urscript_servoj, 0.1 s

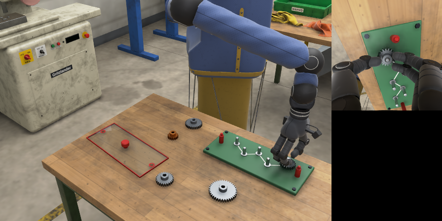R joints 109 -5 -113 81 -70 18 -138, 777 227 925, 7 -4 -100, 69 -72 8, 24, tips 0 -24 157, 15 23 161, -15 23 160. Torso joints 639. Base. Camera 1773 -28 1754, -83 -15 -54, -15 99 -4
servoj([1.9004, -0.0930, -1.9720, 1.4184, -1.2236, 0.3073, -2.4031])
rq_move(215)
set_thumb([0.000, -0.024, 0.157])
set_index([0.015, 0.023, 0.161])
set_middle([-0.015, 0.023, 0.160])
set_torso([0.639])
set_base([0.000, 0.000, 0.0000])

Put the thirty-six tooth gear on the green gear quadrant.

servoj([1.9282, -0.0606, -1.9512, 1.4638, -1.2115, 0.2829, -2.3914])
rq_move(188)
set_thumb([0.000, -0.032, 0.158])
set_index([0.015, 0.031, 0.160])
set_middle([-0.015, 0.030, 0.160])
set_base([0.000, 0.000, -0.0001])
